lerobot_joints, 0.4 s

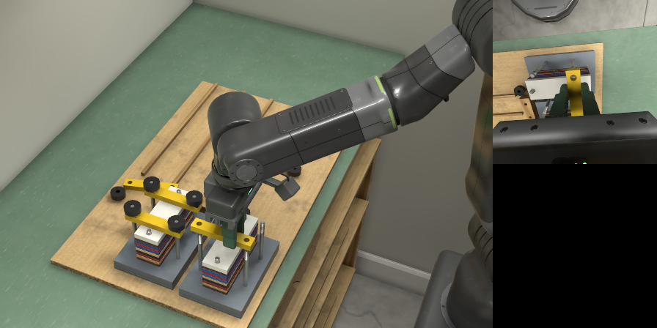R joints -32 24 87 0 68 -148, 474 186 151, 0 0 -100, -1 100 0, 19. Torso joints 412. Base. Camera 153 911 1008, 29 -69 -66, -91 -41 3
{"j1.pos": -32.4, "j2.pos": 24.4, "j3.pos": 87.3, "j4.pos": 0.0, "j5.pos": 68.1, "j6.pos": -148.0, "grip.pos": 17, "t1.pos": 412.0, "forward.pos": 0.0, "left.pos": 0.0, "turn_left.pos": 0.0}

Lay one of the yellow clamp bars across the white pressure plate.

{"j1.pos": -32.4, "j2.pos": 24.8, "j3.pos": 87.8, "j4.pos": -0.1, "j5.pos": 67.4, "j6.pos": -148.1, "grip.pos": 8, "t1.pos": 412.1, "forward.pos": 0.2, "left.pos": -0.1, "turn_left.pos": 0.0}
